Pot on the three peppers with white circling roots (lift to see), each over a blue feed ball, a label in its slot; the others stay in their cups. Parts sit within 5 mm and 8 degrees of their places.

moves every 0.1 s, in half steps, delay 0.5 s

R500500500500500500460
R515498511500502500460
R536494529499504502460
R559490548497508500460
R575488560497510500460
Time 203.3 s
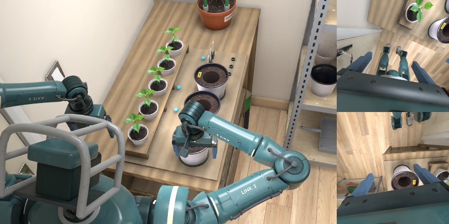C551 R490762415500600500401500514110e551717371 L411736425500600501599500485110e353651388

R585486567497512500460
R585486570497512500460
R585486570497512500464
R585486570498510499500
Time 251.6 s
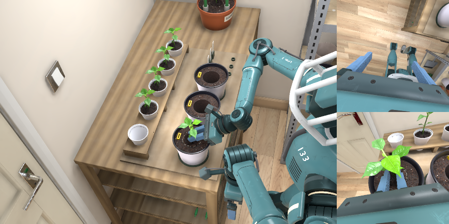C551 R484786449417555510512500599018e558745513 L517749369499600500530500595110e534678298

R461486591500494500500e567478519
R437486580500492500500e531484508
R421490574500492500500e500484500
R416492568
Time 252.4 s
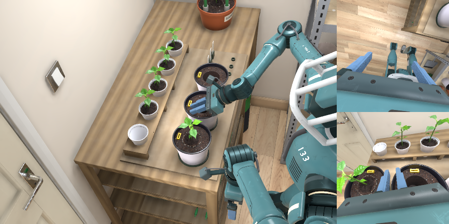C551 R486777478417555507508500600018e586737525 L517749369499600500530500595110e534679298

R426544513e436508473
R446536506e452510477
R473524500e475516487
R492510497e489506495
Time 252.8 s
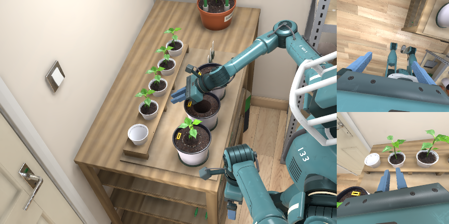C551 R467777491416554505506500600018e579735524 L517749369499600500530500595110e534679298

R500502497e498500499
hold
hold
hold
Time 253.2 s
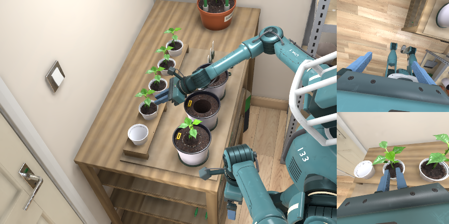C551 R451784495416554505506500600018e566737519 L517749369499600500530501595110e534679298

hold
R484510501
R470520500500498497500
R466524500
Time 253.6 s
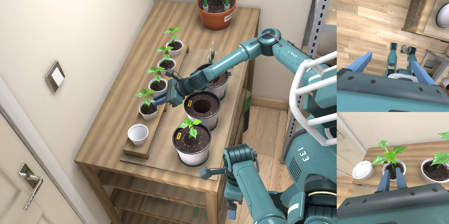C551 R450785495416554505506500600018e565738518 L517749369499600500530500595110e534678298

R469520502
R476518502
R480514503
R487508501
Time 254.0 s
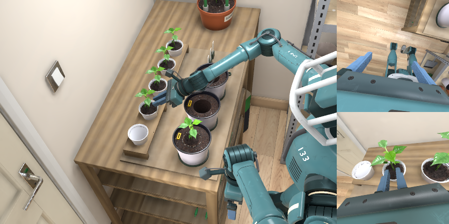C551 R449786495416554505506500600018e564738518 L517749369499600500530500595110e534678298

hold
hold
R500500500500500500489
hold
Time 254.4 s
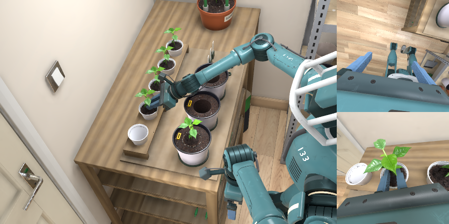C551 R443791495417555504505500600018e558740514 L517749369499600500530500595110e534678298

hold
hold
hold
hold
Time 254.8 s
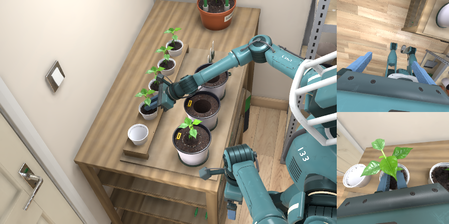C551 R441792495417555504505500600018e557740513 L517749369499600500530500595110e534678298

R500472500
R501444498
R501428498
R501438498e505464506
R499462502e504474501
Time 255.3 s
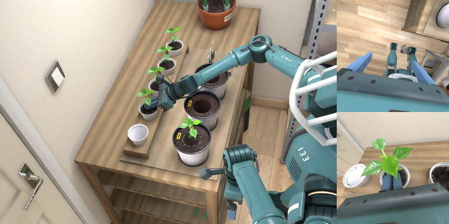C551 R441792495417555504505500600005e557740513 L517749369499600500530500595110e534678298

hold
R500500500
hold
hold
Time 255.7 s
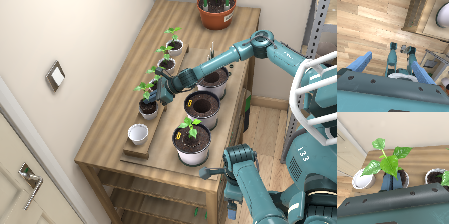C551 R441781495417555504505500600005e558736514 L517749369499600500530500595110e534678298

hold
R500522500
R500544503500502503500
R499556502
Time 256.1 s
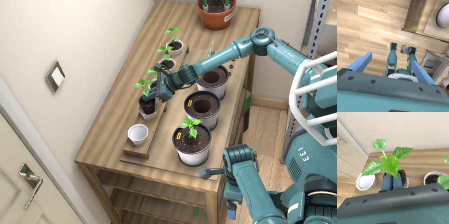C551 R441778495417555504505500600005e558733514 L517749369499600500530500595110e534679298

R500550500
R500540500
R502530501
R500516500
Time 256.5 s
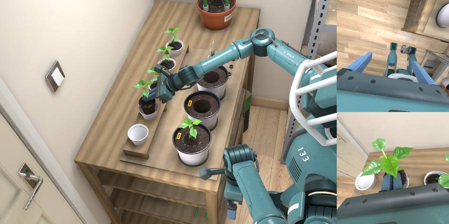C551 R441781495417555504505500600005e558733514 L517749369499600500530500595110e534678298

hold
R500502500
hold
R500502500500500500513
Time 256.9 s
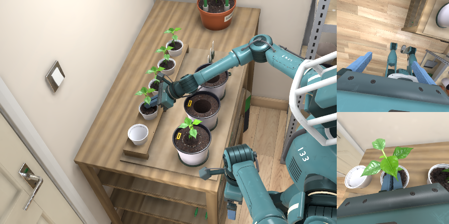C551 R441791496416554505506500600005e557740513 L517749369499600500530500595110e534679298

hold
hold
hold
hold
hold
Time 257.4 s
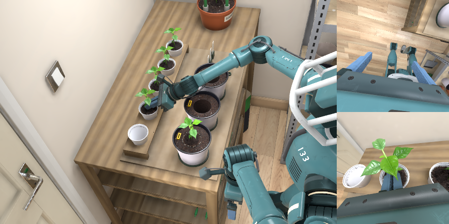C551 R441792496416554505506500600005e557742513 L517749369499600500530500595110e534678298

R520486497
R541472498e534478525
R561460505
R569458513
R562468540
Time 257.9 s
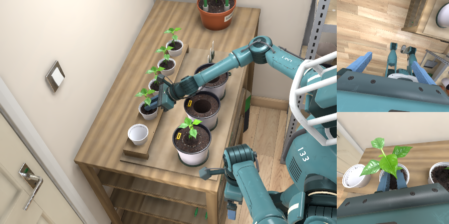C551 R441792496416554505506500600018e557742513 L517749369499600500530500595110e534678298

R551482569
R539494585
R531498590e543480516
R523502591501500498500e530476510 Le499496502
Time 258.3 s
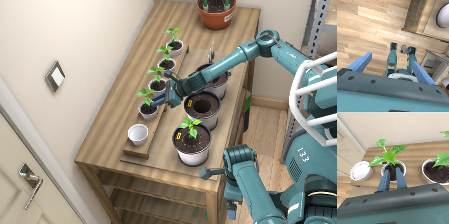C551 R450786496416554505506500600018e564739517 L517749369499600500530500595110e534679298

R515508585
R495516558
R476518530
R479514509
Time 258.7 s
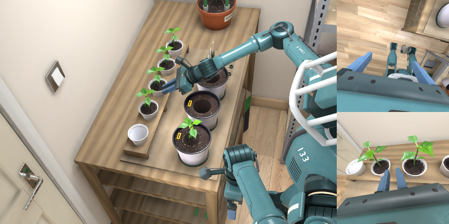C551 R461782510416554505506500600018e577735523 L517749369499600500530500595110e534679298

R492506501500500500500
R500502500
hold
hold
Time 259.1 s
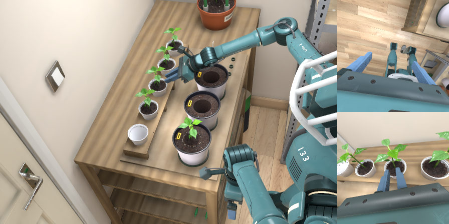C551 R462784525416554505506500600018e581732524 L517749369499600500530501595110e534678298

hold
R486508502
R470518503
R463524503
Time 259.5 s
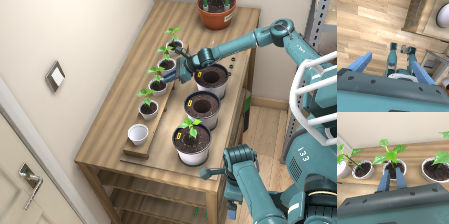C551 R460786526416554505506500600018e578733523 L517749369499600500530500595110e534678298

R468520504
R476516502
R480512503
R487508501e483500493
hold
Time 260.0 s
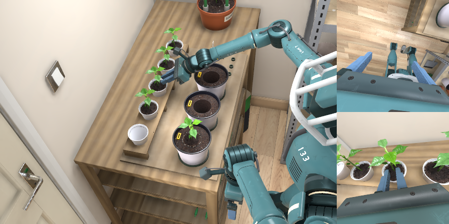C551 R457788526416554505506500600018e574733522 L517749369499600500530500595110e534678298

hold
R500500500500500500489
hold
hold
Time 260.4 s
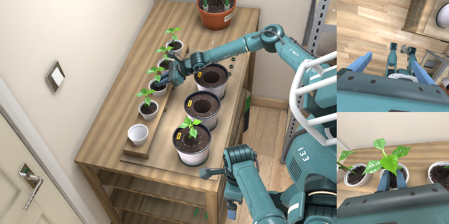C551 R451791527416555505506500600018e568736520 L517749369499600500530500595110e534678298

hold
hold
hold
R502472501
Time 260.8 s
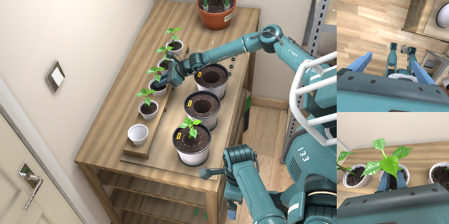C551 R450792527416554505506500600013e567735519 L517749369499600500530500595110e534678298

R502442501
R500428500
R501438498
R500464500
hold
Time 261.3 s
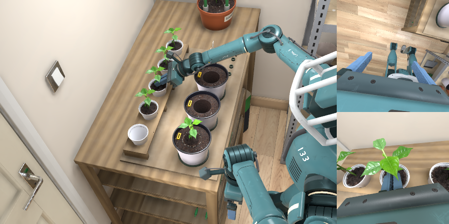C551 R450792527416554505506500600005e567735519 L517749369499600500530500595110e534678298

R500500500
hold
hold
R500472500500498500500
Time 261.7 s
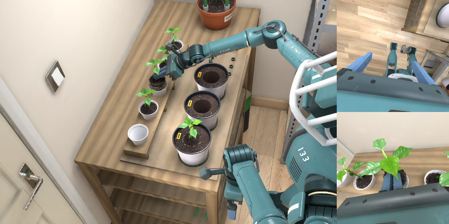C551 R451779527416555505506500600005e570731520 L517749369499600500530500595110e534678298

R501442498
R510416490e516464505
R524414478497500500500e534458508
R548434458
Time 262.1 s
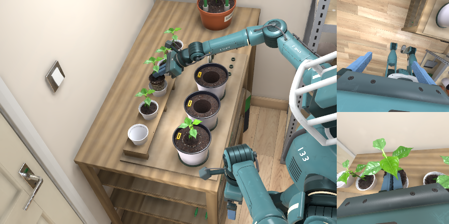C551 R451778527416555505506500600005e570730520 L517749369499600500530500595110e534678298

R570468442500500500500
R581490433
R582498431
R583500430
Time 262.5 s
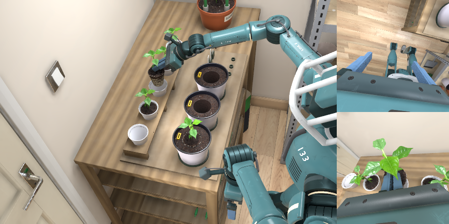C551 R452765525416554504505500600005e572726521 L517749369499600500530500595110e534678298

R583500430
R583500430
R583504430
R578516433
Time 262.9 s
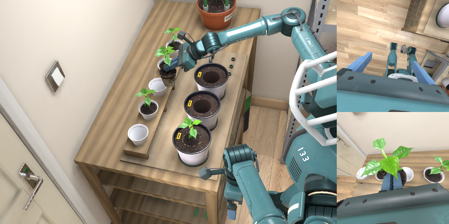C551 R466758514416554504505500600005e585722524 L517749369499600500530500595110e534679298

R570530442
R544544463e524510500
R519552484
R504534495
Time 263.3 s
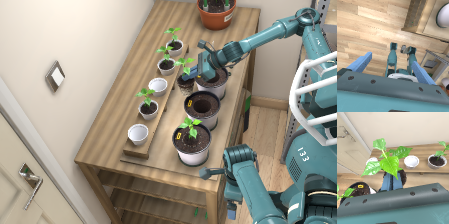C551 R484758499416554504505500600005e598725527 L517749369499600500530500595110e534679298

hold
hold
R500500500
hold
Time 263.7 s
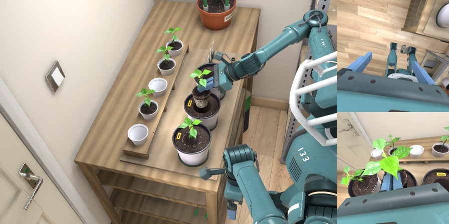C551 R496765489416554504505500600005e606729527 L517749369499600500530500595110e534679298

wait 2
R500520500
R499544502
R499558504
R499556504
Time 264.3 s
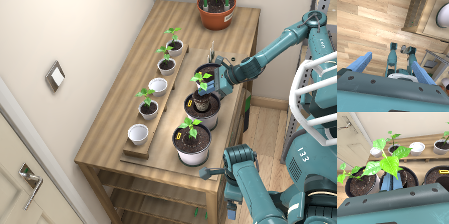C551 R496768489416554504505500600005e606730527 L517749369499600500530500595110e534679298

R500546503
R500534500
R500528500
R502524501
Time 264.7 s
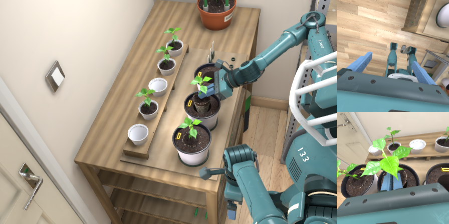C551 R496774489416554504505500600005e605731527 L517749369499600500530500595110e534679298

R502514501
hold
hold
R500500500501502498513
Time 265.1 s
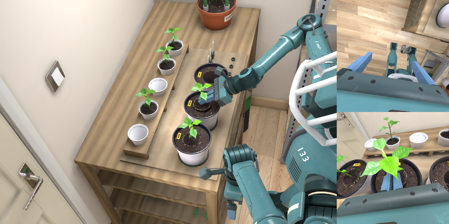C551 R496783489416554504505500600005e604733527 L517749369499600500530500595110e534679298

hold
R498500499500500500500
hold
R500500500
hold
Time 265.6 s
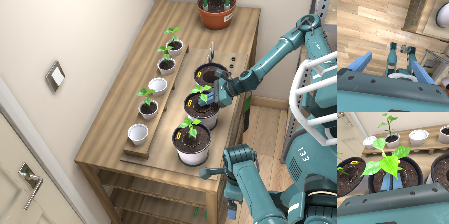C551 R496786489416554504505500600005e603734527 L517749369499600500530500595110e534679298

hold
R525484503
R547470514
R550470551
R534480586500502500500
R507486609500510500500
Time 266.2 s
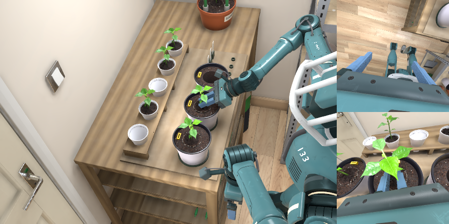C551 R496786489416555504505500600018e602734527 L517749369499600500530500595110e534679298

R482486610500518500500
R456490604500526500500
R438492598500532500500
R429494597500536500500e419478513
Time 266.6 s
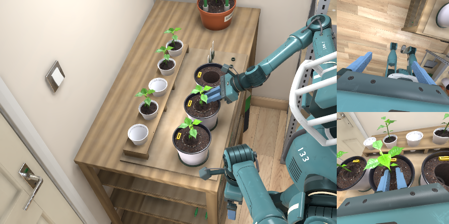C551 R504781494416555504505500600018e614734526 L517749369499600500530500595110e534679298

R429494597502538501500e413474508 Le497494500
R432496594502538501500
R428500591500536500500
R426518582500526500500
